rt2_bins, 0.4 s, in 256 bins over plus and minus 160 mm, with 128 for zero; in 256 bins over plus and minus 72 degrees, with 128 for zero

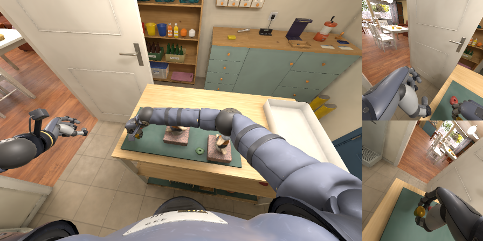R 498 199 81, 0 0 -100, 45 89 0, 22, tips 15 26 124, 24 64 126, 6 63 125, -9 40 59, -21 40 53. L 454 363 248, 46 -45 -76, -71 -71 0, 24, tips 16 -20 106, 17 -74 108, 6 -43 74, -10 -40 66, -21 -39 60. Base. Head -5 53. Camera 124 -5 684, 60 -5 -80, -9 -100 0

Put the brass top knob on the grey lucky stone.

0 132 66 184 128 129 168 234 128 128 128 128 128 128 128 128 128 127 129 126 128 129 126 128 128 128 128 128 128 191 128 128 128 128 128 128 128 128 128 128 128 128 128 128 128 128 128 128 128 128
